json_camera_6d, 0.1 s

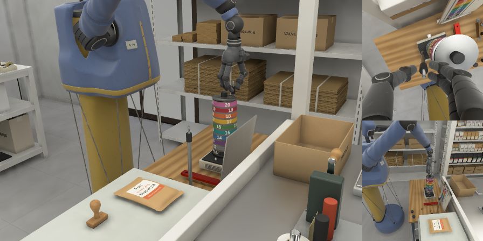R 228 -151 1627, 3 93 36, -83 22 -51, 26, tips 0 -25 176, 15 24 178, -15 24 178. Base. Camera 1556, -4 -93 -36
{"arm": {"position": [0.228, -0.151, 1.627], "rotation": [0.553, 0.282, -0.784, -0.833, 0.222, -0.507], "gripper": 0.026, "thumb": [0.000, -0.025, 0.176], "index": [0.015, 0.024, 0.178], "middle": [-0.015, 0.024, 0.178]}, "base": [0.000, 0.000, 0.000]}

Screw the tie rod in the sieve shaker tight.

{"arm": {"position": [0.227, -0.151, 1.627], "rotation": [0.848, 0.162, -0.505, -0.530, 0.316, -0.787], "gripper": 0.026, "thumb": [0.000, -0.025, 0.176], "index": [0.015, 0.024, 0.178], "middle": [-0.015, 0.024, 0.178]}, "base": [0.000, 0.000, 0.000]}
